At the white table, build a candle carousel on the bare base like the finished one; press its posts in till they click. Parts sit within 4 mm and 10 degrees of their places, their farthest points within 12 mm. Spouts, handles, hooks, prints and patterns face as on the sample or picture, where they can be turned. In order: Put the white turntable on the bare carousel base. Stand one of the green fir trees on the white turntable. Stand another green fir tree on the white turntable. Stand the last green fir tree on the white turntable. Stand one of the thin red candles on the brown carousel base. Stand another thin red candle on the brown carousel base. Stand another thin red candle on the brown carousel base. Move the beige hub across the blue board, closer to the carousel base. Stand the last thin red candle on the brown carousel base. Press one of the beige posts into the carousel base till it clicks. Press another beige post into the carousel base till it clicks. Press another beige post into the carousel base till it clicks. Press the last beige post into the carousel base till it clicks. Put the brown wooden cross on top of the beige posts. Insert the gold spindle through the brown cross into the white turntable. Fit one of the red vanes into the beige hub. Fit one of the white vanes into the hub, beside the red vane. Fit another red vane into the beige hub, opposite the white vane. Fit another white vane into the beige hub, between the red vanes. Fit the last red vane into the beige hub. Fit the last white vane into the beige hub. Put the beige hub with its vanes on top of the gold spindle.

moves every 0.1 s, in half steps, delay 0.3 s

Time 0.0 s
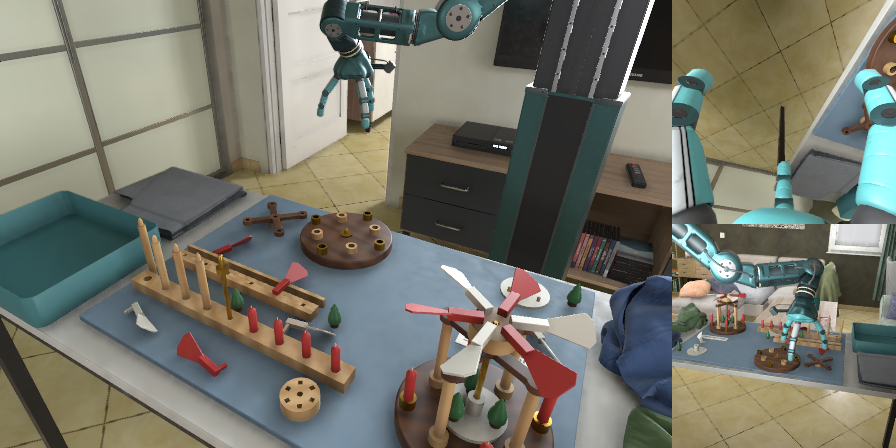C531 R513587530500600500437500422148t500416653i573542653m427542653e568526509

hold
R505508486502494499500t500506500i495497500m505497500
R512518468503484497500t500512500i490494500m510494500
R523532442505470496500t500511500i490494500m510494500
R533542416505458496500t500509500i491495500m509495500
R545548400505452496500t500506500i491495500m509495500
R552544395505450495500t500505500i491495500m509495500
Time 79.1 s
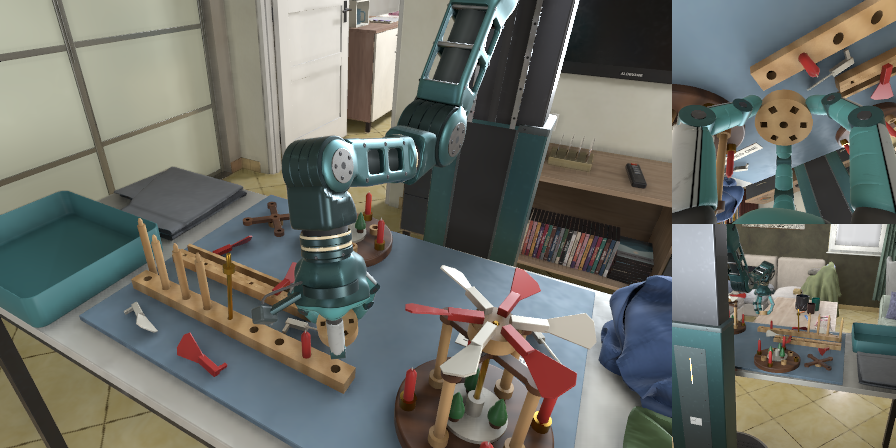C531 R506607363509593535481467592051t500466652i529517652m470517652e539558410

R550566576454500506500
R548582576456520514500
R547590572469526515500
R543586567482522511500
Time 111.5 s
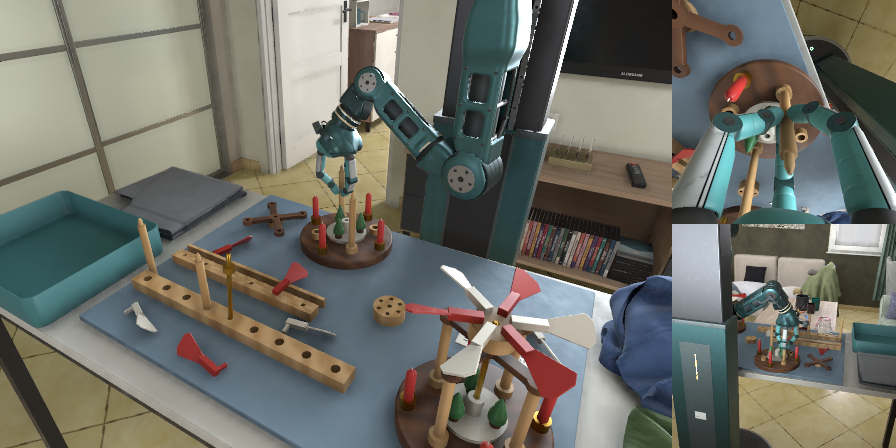C531 R506613472503600502600497506006t500491651i511506651m489506651e567585434

R502512499t500515492i480488487m520488487
R502502499t500500501i499500500m501500500
R502500499t500499500i501500500m499500500
Rt500499500m499500500
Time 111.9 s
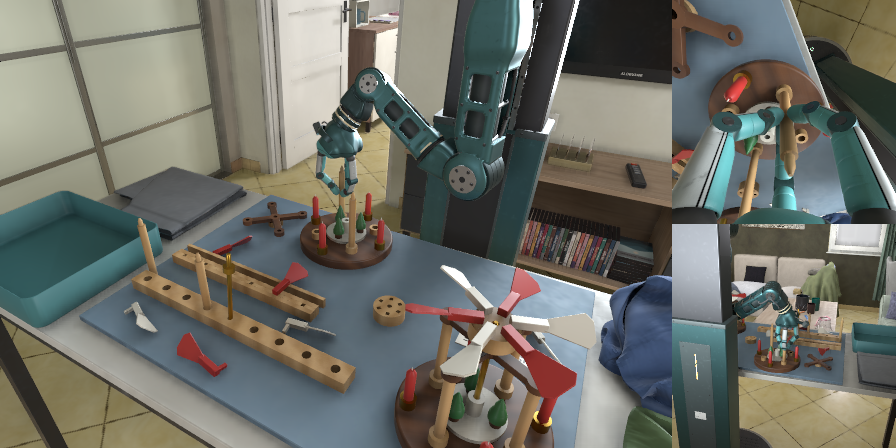C531 R506613472503600502600497506006t500491650i511506651m489506651e567585434

Rt500499499i501500499m499500499
R502498499t500498499i501501499m499501499
R500476500t500489500i508505500m492504500
R498452501t500483501i512507501m489506501
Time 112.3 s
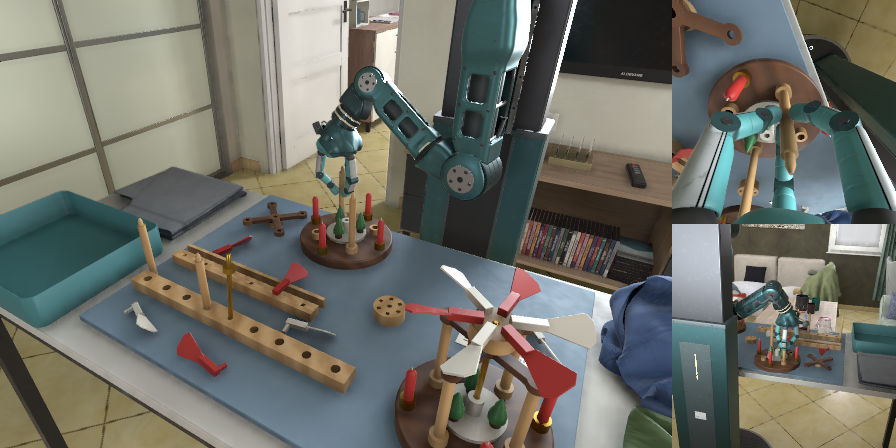C531 R506613472504600502600496506011t500488651i513508651m487507652e566585434

R498430501t500486501i509505501m491505501
R498420499500498500500t500494501i504502501m495503501
R489430499501496502500
R474450495502494506500
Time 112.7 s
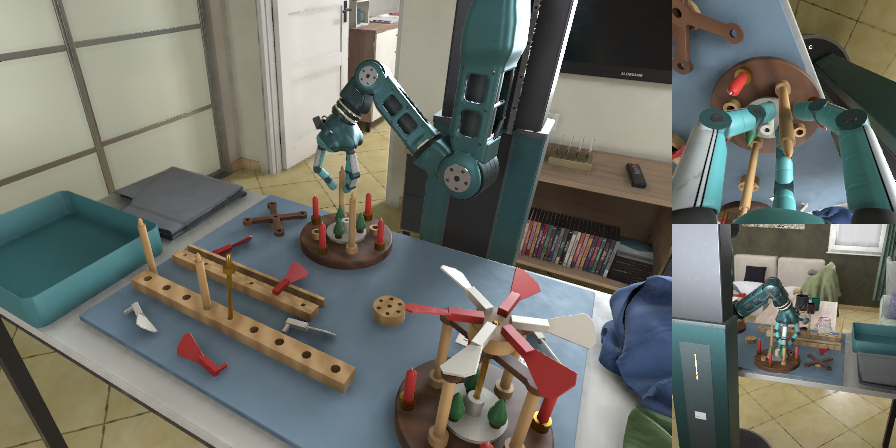C531 R506606472504600502600496506033t500475652i522512652m480512652e562585437

R444468484502486508500
R416478473501478510500
R396488460500472506500
R386498448498468501500
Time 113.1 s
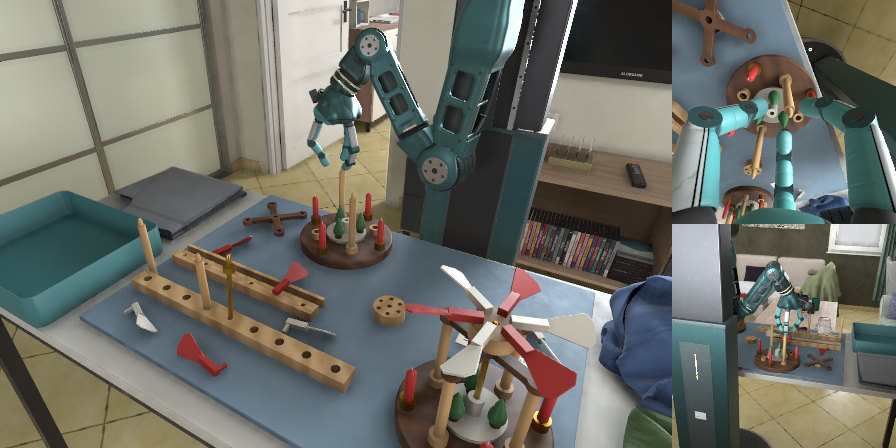C531 R502593471501600503599499510038t500472652i524514652m477513652e553584444

R385502442497468497500
R386504440495472495500
R387504438495478495500
R387504438497482497500
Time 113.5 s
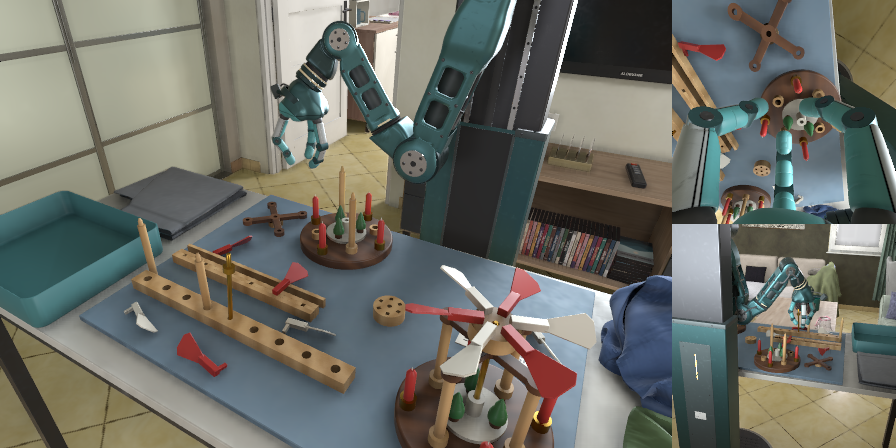C531 R480591461498600502595501531038t500472652i523514652m477513652e538580447

R387504436498484499500
R387504436498488501500
R387504436499492502500
R389504435497494503500
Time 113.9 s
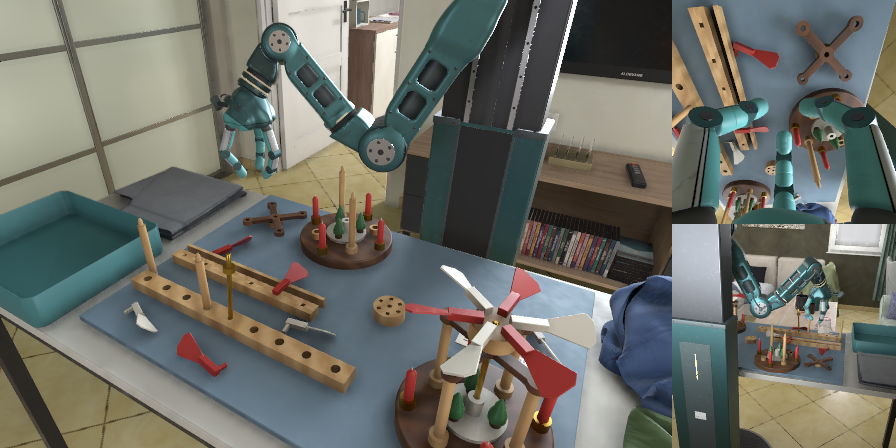C531 R456592448502600500589498546038t500472652i523514652m477513652e520573445

R391508436497496505500
R394512438498498507500
R406520443500502506500
R423524453501504504500
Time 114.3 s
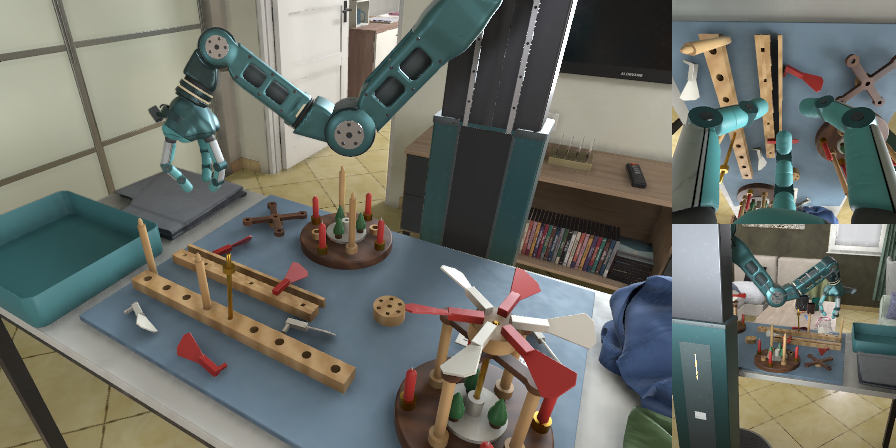C531 R433593434503600498586499551038t500472652i523514652m477513652e504562439

R450526468505504503500
R472520483
R488514493
R496506501501500502500
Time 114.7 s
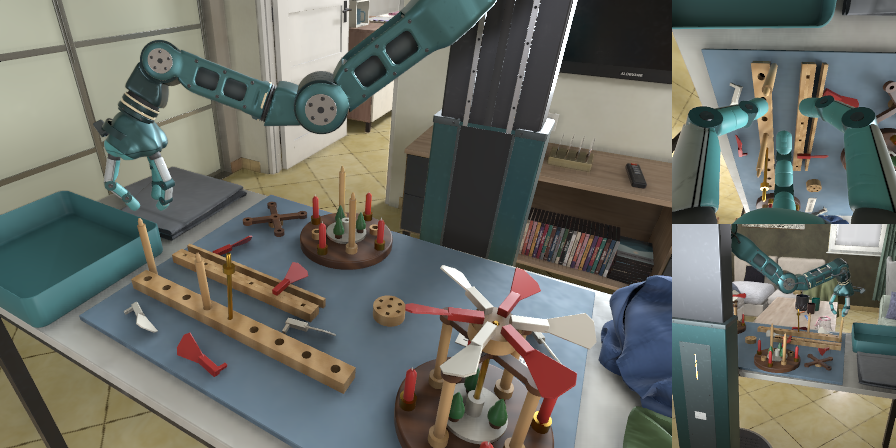C531 R415596422501600499586500550038t500472652i523514652m477513652e494550434

hold
R501500502
R500502500t500502500i498499500m502499500
R500518500t500505500i496498500m504498500
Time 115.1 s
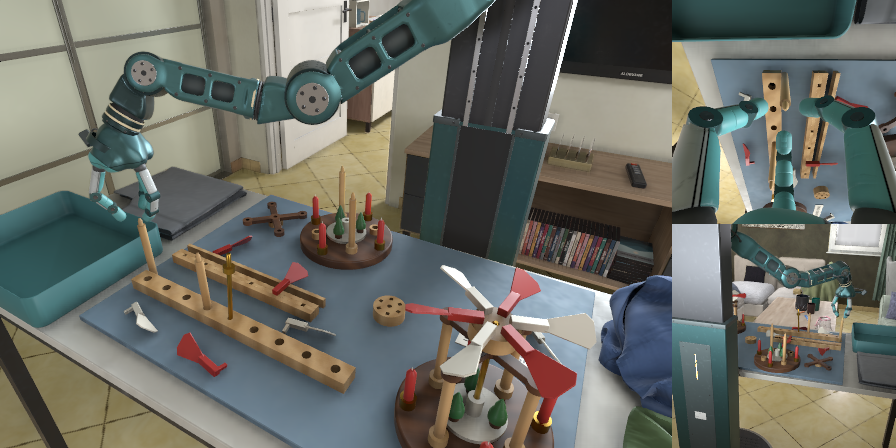C531 R412599421500600500587500550038t500472652i523514652m477513652e493548433

R501536502
R501548502t500505500i496498500m504498500
R501554502500502500500t500505500i496498500m504498500
R499556502t500505500i496498500m504498500
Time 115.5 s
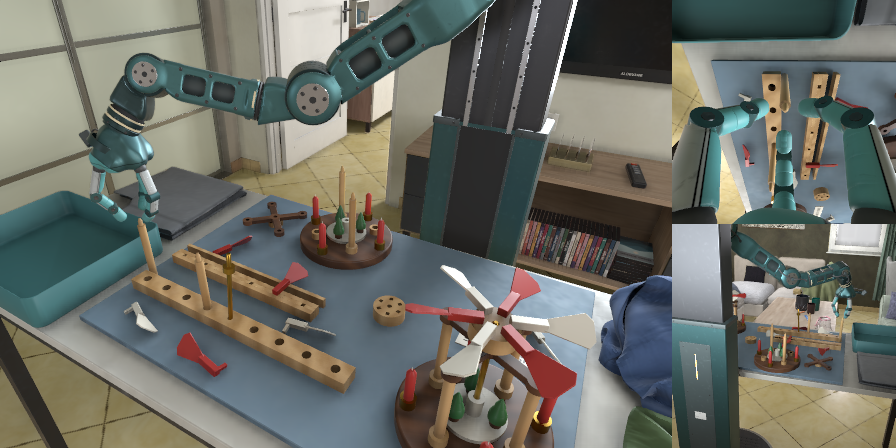C531 R412601421500600500587500550033t500476652i521512652m479512652e493549433

R499552502t500505500i496498500m504498500
R501538502t500505500i496498500m504497500
R500526500t500505500i496498500m504497500
R500512500t500505500i496498500m504497500
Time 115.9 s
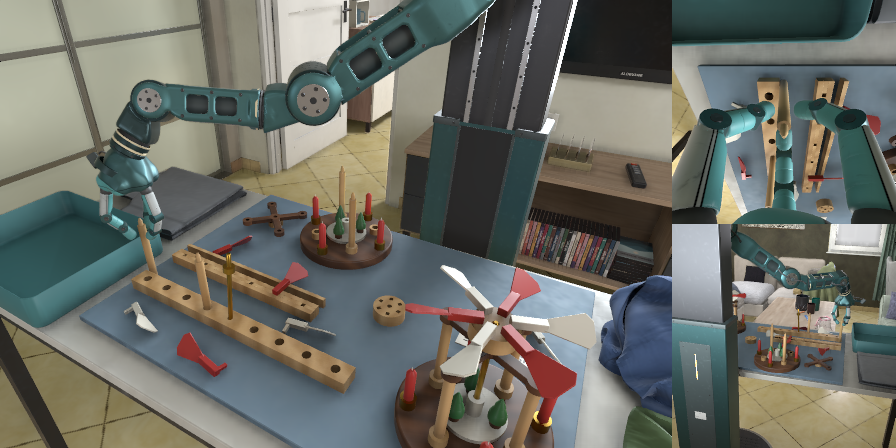C531 R412613421500600501587500549022t500482652i517510652m483510652e493548433

Rt500505500i496498500m505497500
Rt500503500i496498500m502499500
Rt500505497i492496496m508495495
Rt500511493i485491490m516491489
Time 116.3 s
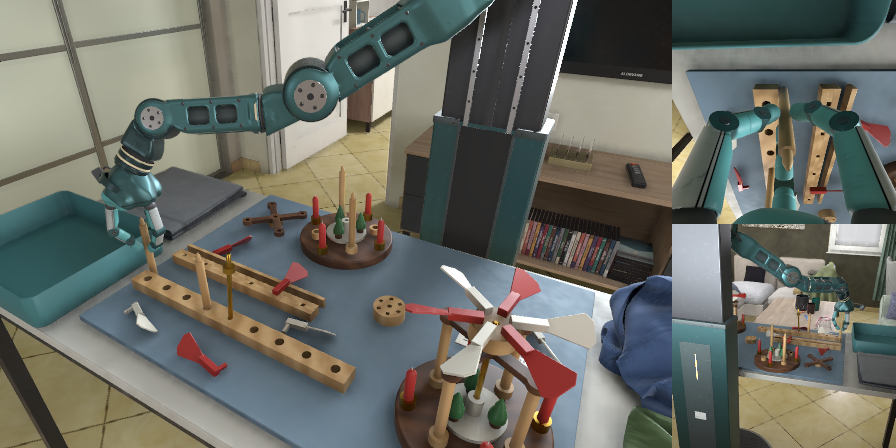C531 R412617421500600500587500549012t500487653i513508653m487507653e493548433

Rt500517490i479488485m522487485
Rt500516491m521488486
hold
R500496500
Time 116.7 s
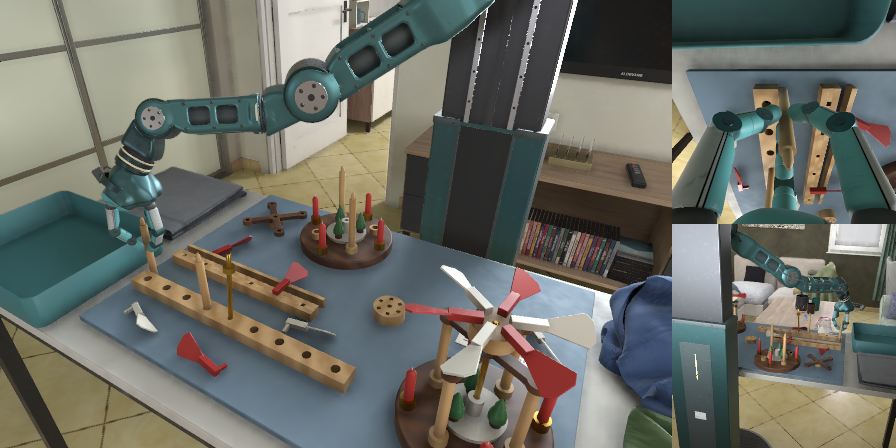C531 R412617421500600500587500549009t500489652i512507652m489506652e493548433

R502484501499500498500
R510472506
R531464514496496495500
R554464523496494493500
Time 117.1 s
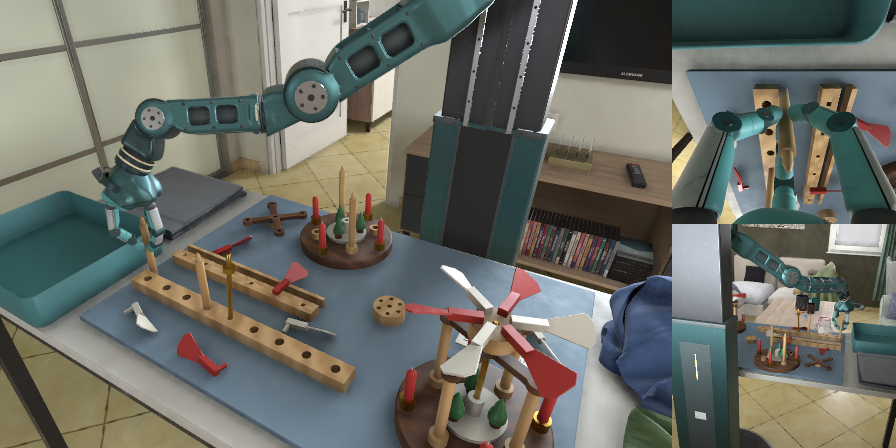C531 R412617421500600500587500549008t500489652i511507652m489506652e493548433

R572468528498494494500
R584474533499496496500
R593482537500498500500
R602488538501500502500
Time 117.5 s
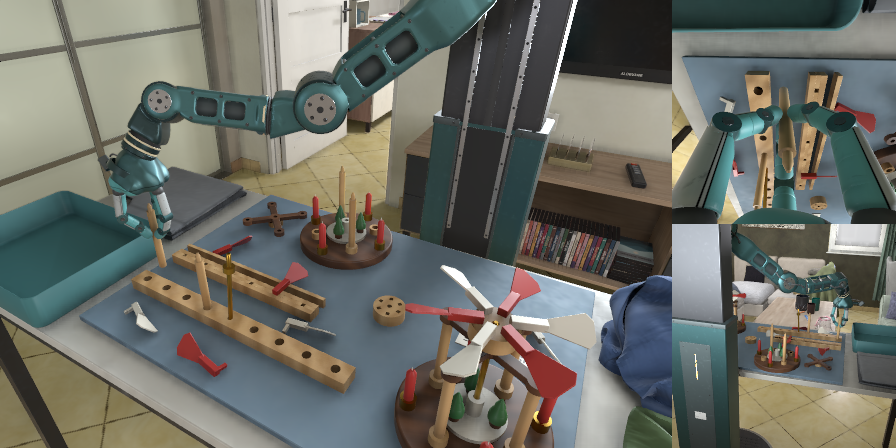C531 R420610425503600499586498552008t500489652i511507652m489506652e501558436

R611494542501504502500
R618496544501508502500
R620498546502512501500
R620500544502514501500
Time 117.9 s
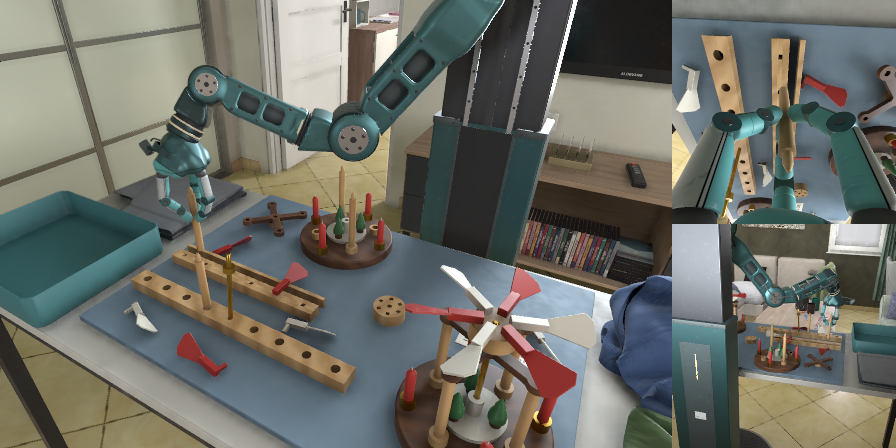C531 R440606433502600499585499552008t500489652i511507652m489506652e519572440

R620500544502518501500
R620500544500520500500
R613504542499524498500
R603508536501524498500
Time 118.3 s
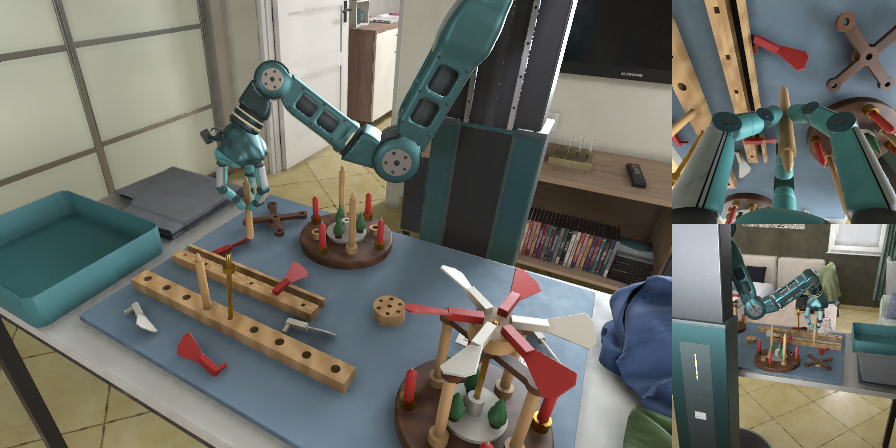C531 R465605442499600500590501544008t500489652i511507652m489506652e541582441

R580510528501520496500
R555508520501516496500
R528506511
hold
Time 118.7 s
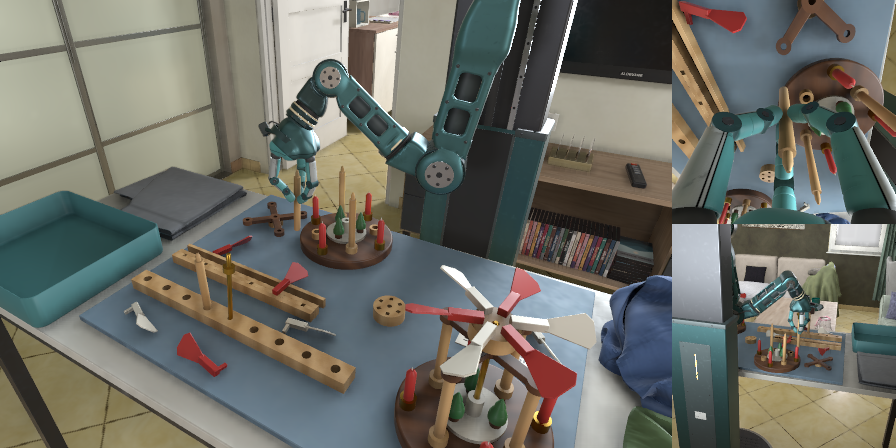C531 R488606451498600500596502529008t500489652i511507652m489506652e559585438

hold
hold
R498506499503500497500
R498512499
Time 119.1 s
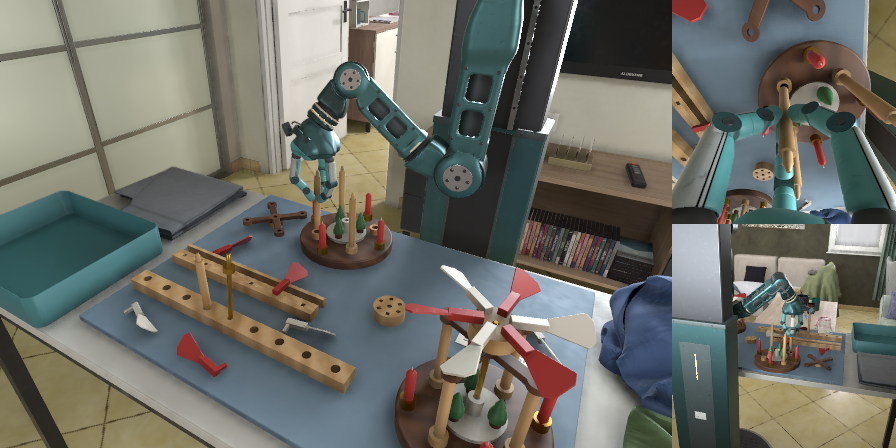C531 R493607453500600500597500524008t500489652i511507652m489506652e562585437

R498512499503500497500
R500510500
R500508500
R500508500
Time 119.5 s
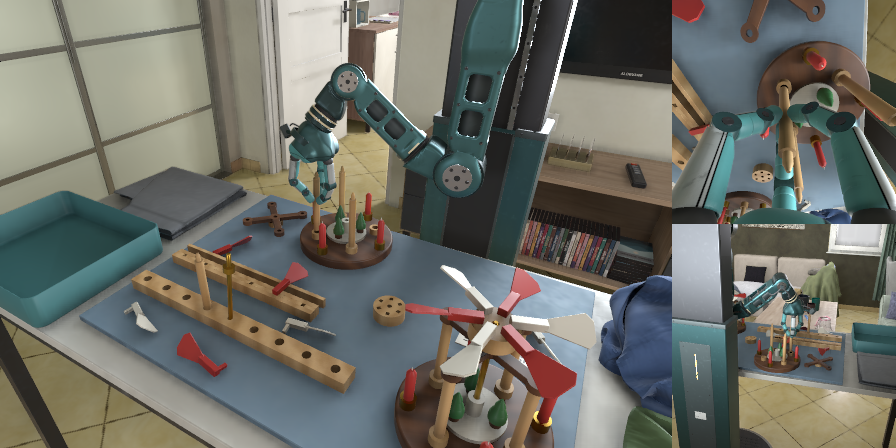C531 R493608453501600502597498524008t500489652i511507652m489506652e562585437

R500504500
hold
hold
R502508499t500523485i471483476m529483476
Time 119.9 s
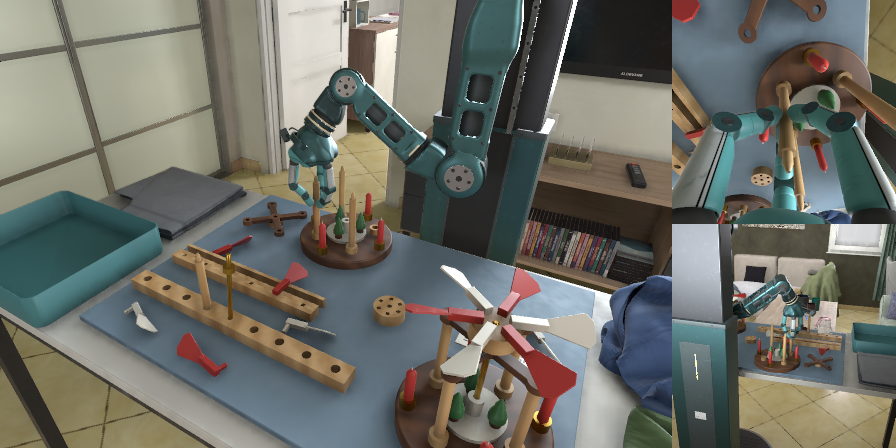C531 R492610453502600502597497524008t500489652i511507652m489506652e563585437

R502516501t500528480i465480467m536480467
R501520502t500529479i464480466m536479466
R500518500t500528480i464480467
R500520500
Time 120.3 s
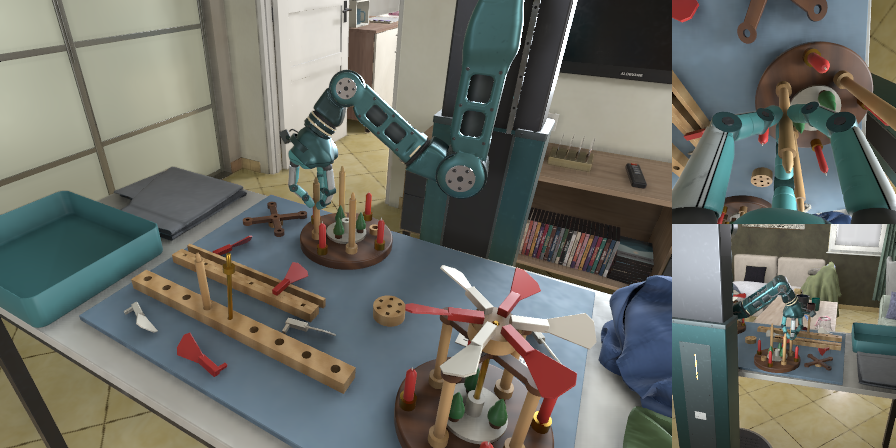C531 R493612453502600502597497524007t500490651i511506651m489506652e564585436

R502524499
R502524499
R502524499499500498500
hold
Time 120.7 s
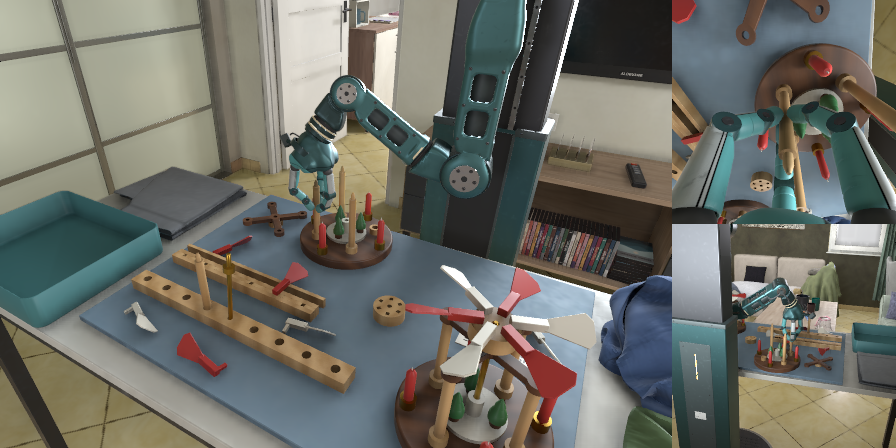C531 R492613453501600503597499524006t500490651i511506651m490506651e565585436

hold
R502512499t500522486i472484478m529483478
R502502499t500508496i489494494m511494494
R502500499t500499500i500500501m500500501
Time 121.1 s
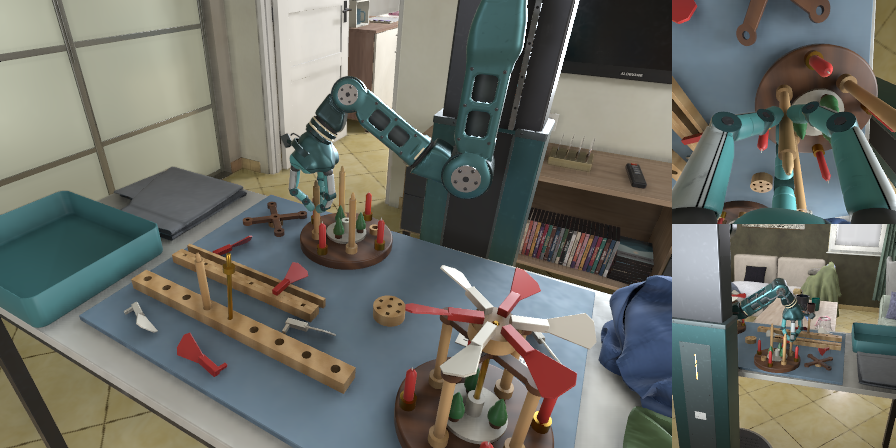C531 R492613453500600503597499524006t500490650i511506651m490506651e565585436

Ri501500500m499500500
R502502499t500499499i501500499m499500499
R502498499t500499499i501501499m499501499
R500476500t500494500i504503500m495503500
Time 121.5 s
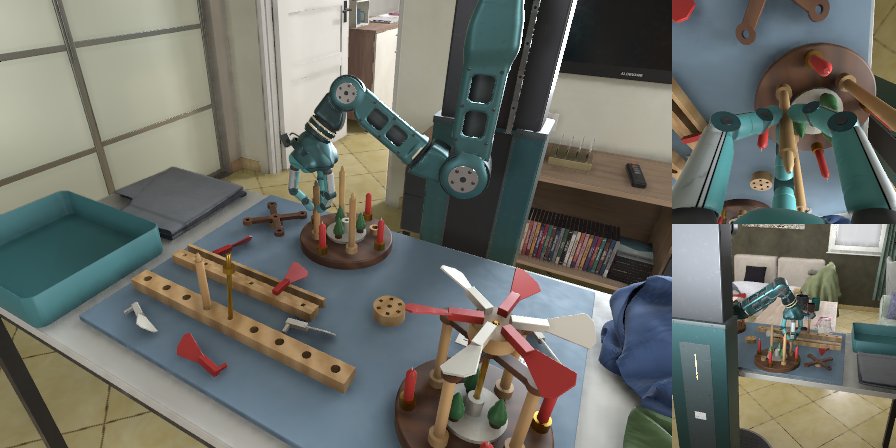C531 R493613453501600502597498524011t500488651i513507652m488507652e564585436

R498448501t500486501i511506501m489506501
R498424501t500486501
R498416499t500491501i506504501
R488428493500494500500
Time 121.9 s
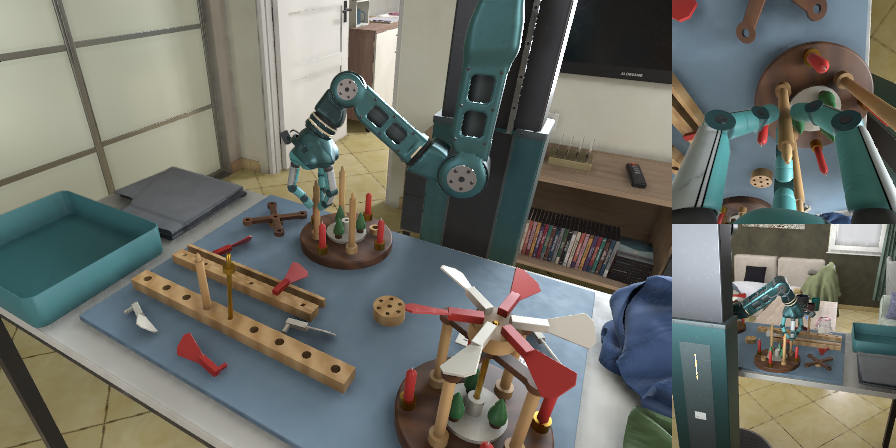C531 R493608453501600503597498524022t500481651i517510652m483510652e562585437

R471450485502482499500
R447474467502464499500
R427490445501448498500t500501500
R419502423499436496500
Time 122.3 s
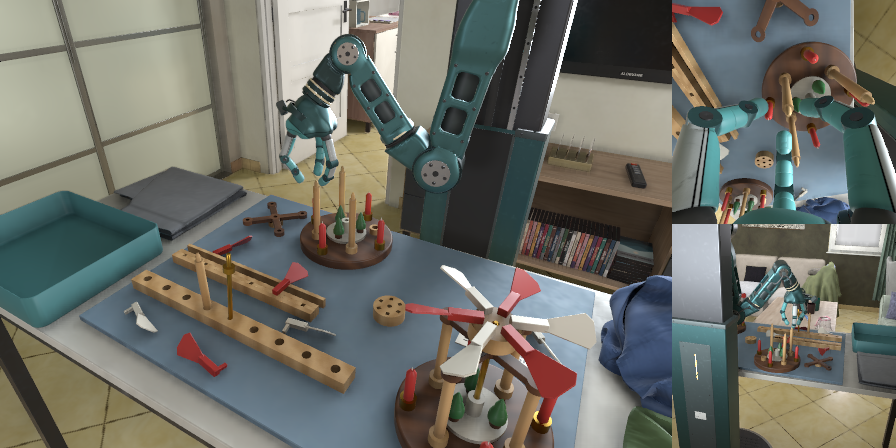C531 R490593451501600503596498529038t500472652i523513653m477513652e549584441

R418510406499432496500
R418512396499434496500
R417512392499436496500
R418512390499442498500
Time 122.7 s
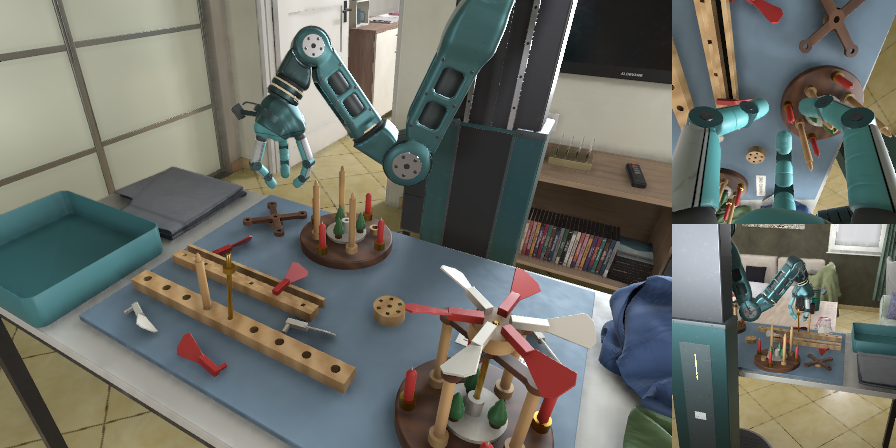C531 R474593436502600505574496567038t500473652i523513653m477514652e534580440

R421512387501448498500
R430510387496454501500
R439510392491460505500
R456516417489474505500
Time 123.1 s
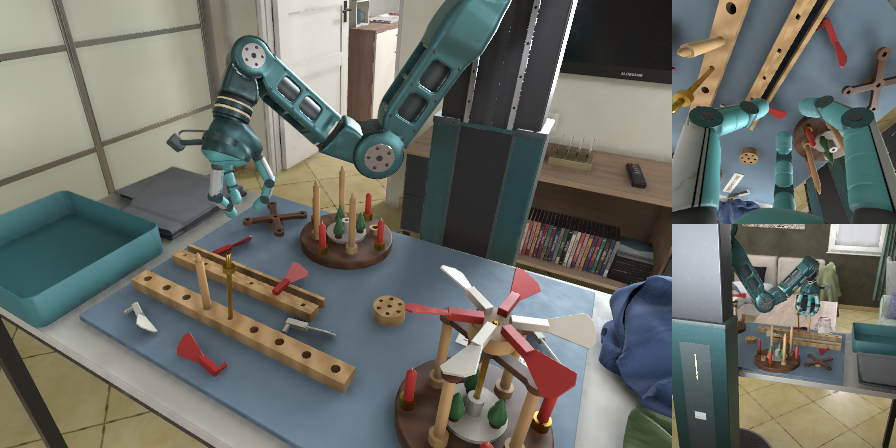C531 R457595413503600507540492592038t500473652i523513653m477514652e518572431

R472518443490484503500
R487514475
R496506493
R500502500
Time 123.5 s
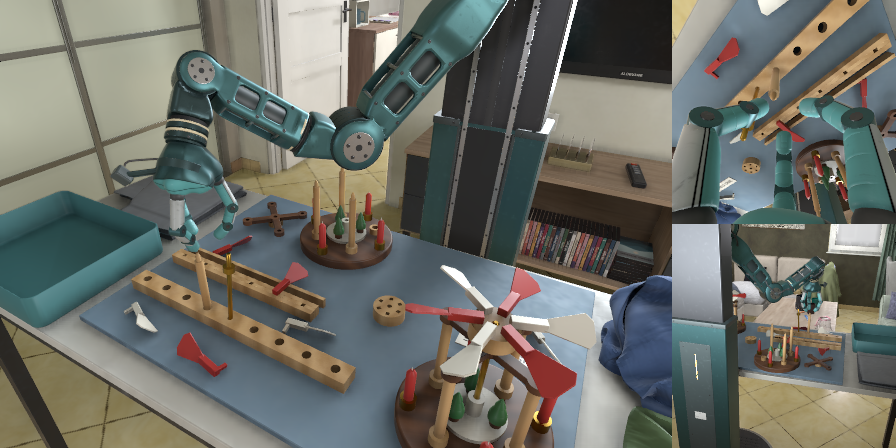C531 R447598395501600502519498598038t500473652i523513653m477514652e510565424

hold
R500504500t500502500i497498500m502499500
R500518500498500501500t500504500i495497500m504498500
R500536500t500504500
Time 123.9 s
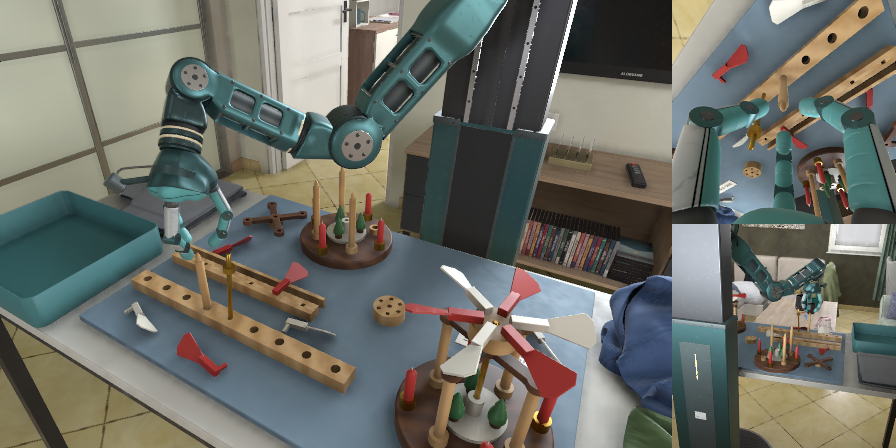C531 R447598394500600501518499598038t500473652i523513653m477514652e510565424

R500550500t500504500i495497500m504498500
R500556500t500504500i495497500m504498500
R502556499t500504500i495497500m504498500
R502552499t500504500i495497500m504498500
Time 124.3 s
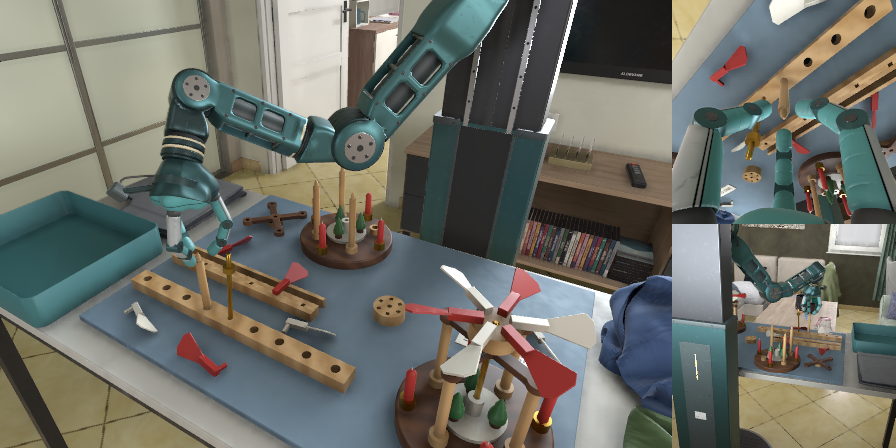C531 R446605393500600500518500598028t500477652i519511653m480511652e511566425

R500540500499500502500t500504500i495497500m504498500
R500526500t500504500i495497500m504498500
R500512500t500504500i495497499m504498500
Rt500504500i495497499m504497500
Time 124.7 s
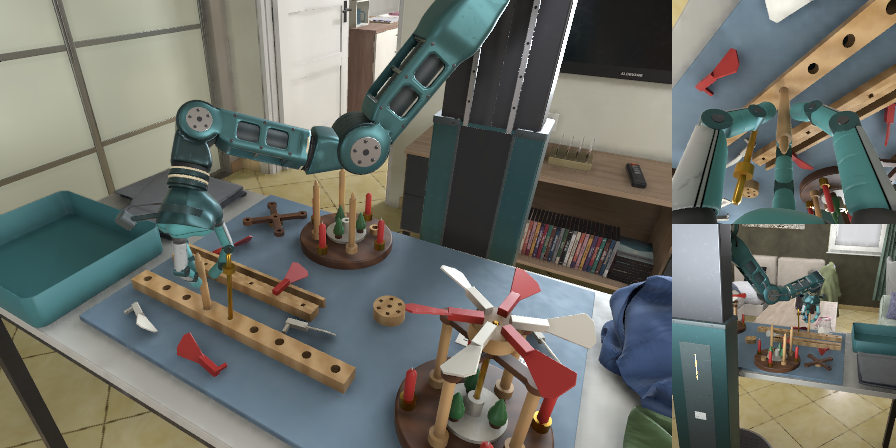C531 R447616393500600500518500598017t500482652i513507653m485509652e514568425

Rt500501500i498499499m501499499
Rt500506497i491495495m509495495
Rt500512493i483490489m516490489
Rt500517491i479488485m521488486
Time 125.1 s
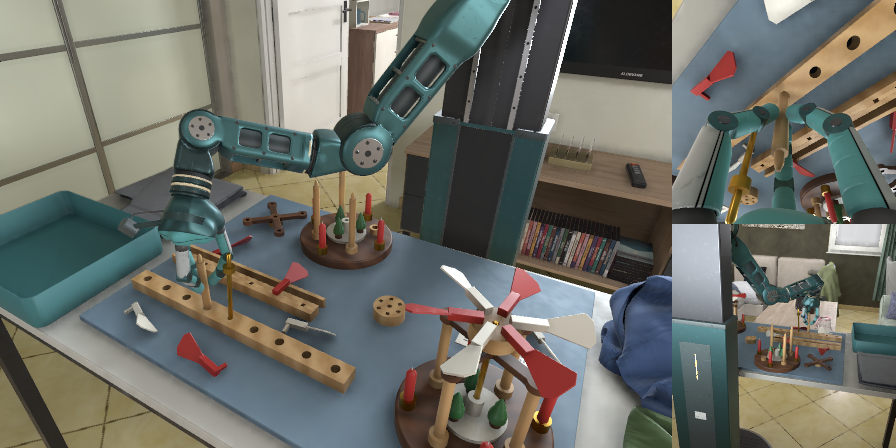C531 R447617393499600499518501598011t500485653i510506653m487508653e514568425

Rt500516491
hold
R500498500
R500482500t500515492
R500466500
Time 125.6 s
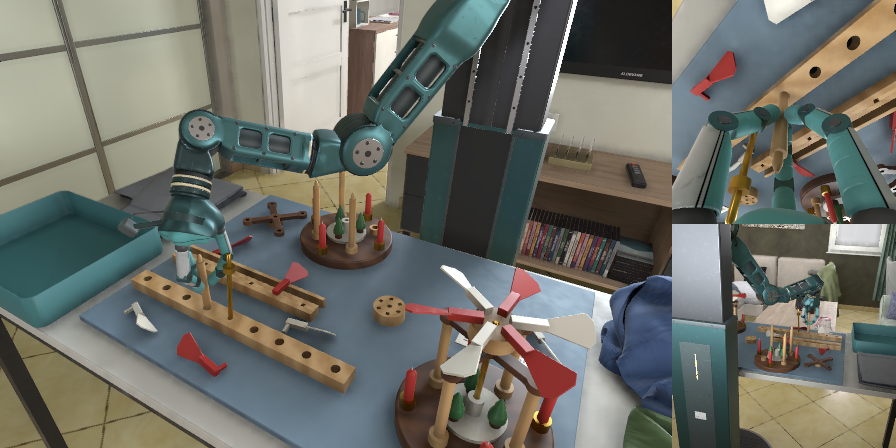C531 R447617393499600499518501598008t500487652i508505652m488507652e514568425

R500462500
R502468499
R500480500
R500492500
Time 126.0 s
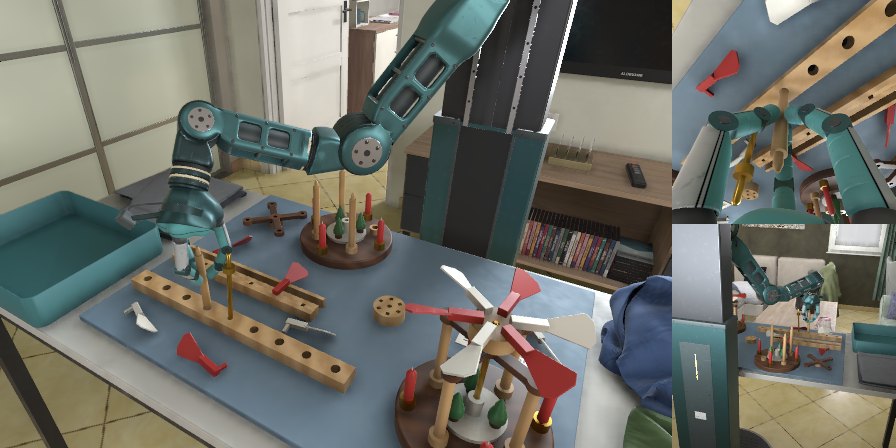C531 R447612393499600499518501598008t500487652i508505652m488507652e513568425

hold
hold
R500496500
R500486500e500486500
R500470500e500470500
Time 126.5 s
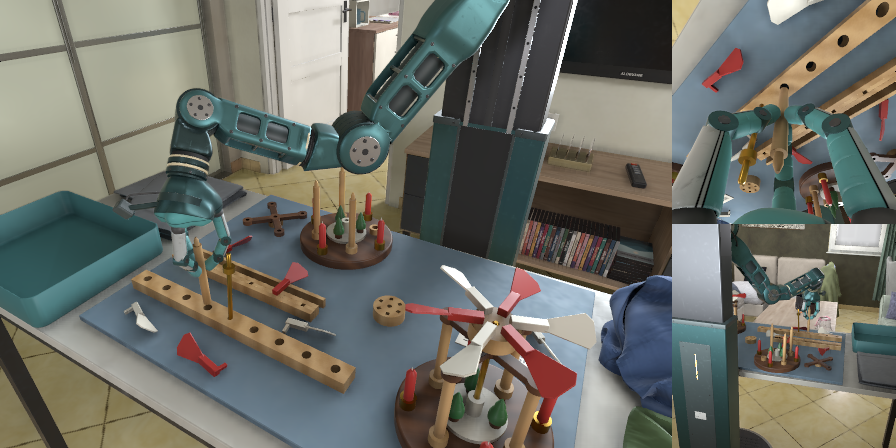C531 R447609393500600499518501598008t500487652i508505652m488507652e513568425

R500458500e500458500
R500448500e498454499
R500446500e498454499
R500452500e498456499
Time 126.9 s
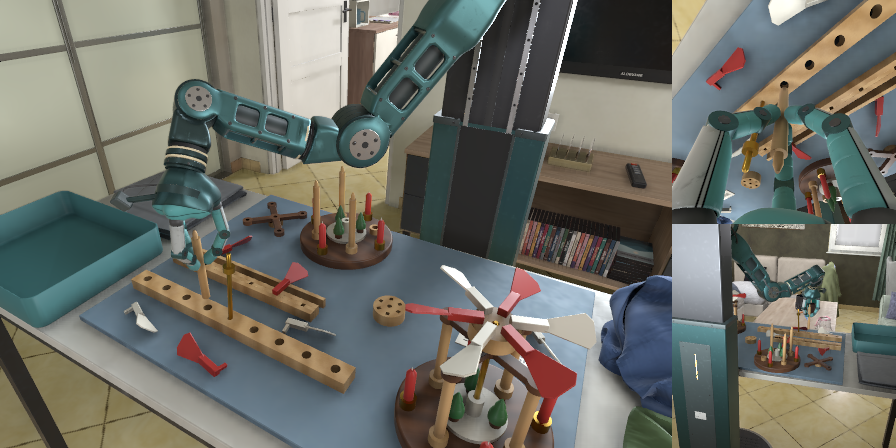C531 R447604393499600499518501598008t500487652i508505652m488507652e513562425

R502458499e500458500
R500460500e500458500
R500458500e500458500
R500458500e500458500
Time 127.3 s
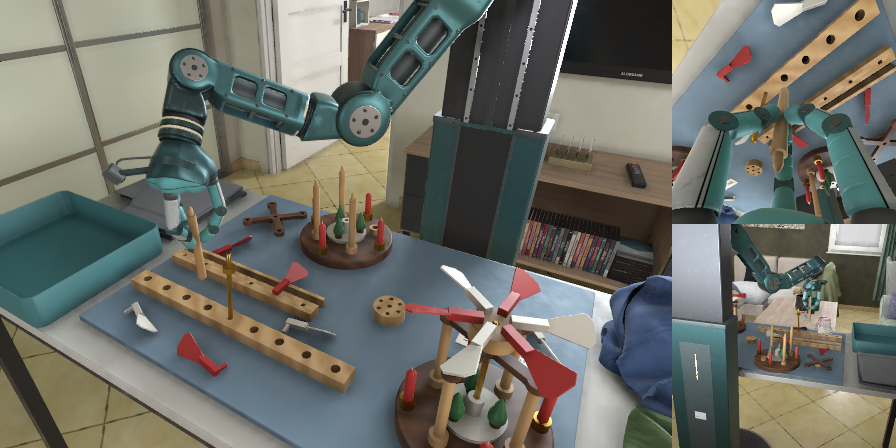C531 R447593393499600499518501598008t500487652i508505652m488507652e512553425

R500458500e500458500
R500460500e500458500
R500466500e502458499
R500478500e502466499
